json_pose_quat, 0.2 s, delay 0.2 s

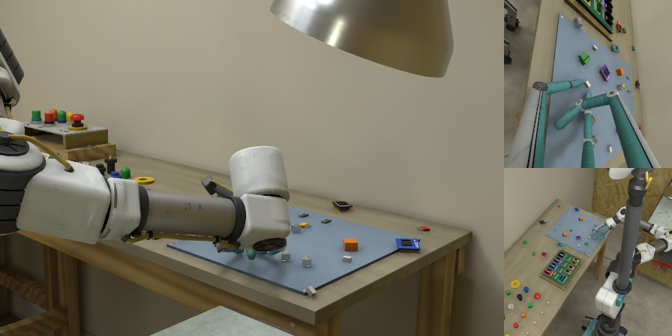R 398 -472 21, 56 56 -61, 83 -39 40, 40, tips 0 -18 199, -38 -22 123, -15 9 199. Base. Camera -448 -1244 418, 72 66 -22, 67 -74 2
{"arm": {"position": [0.398, -0.472, 0.021], "rotation": [0.059, -0.711, -0.548, -0.437], "gripper": 0.040, "thumb": [0.000, -0.018, 0.199], "index": [-0.038, -0.022, 0.123], "middle": [-0.015, 0.009, 0.199]}, "base": [0.000, 0.000, 0.000]}

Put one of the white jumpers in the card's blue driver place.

{"arm": {"position": [0.410, -0.461, 0.018], "rotation": [0.059, -0.712, -0.549, -0.435]}}
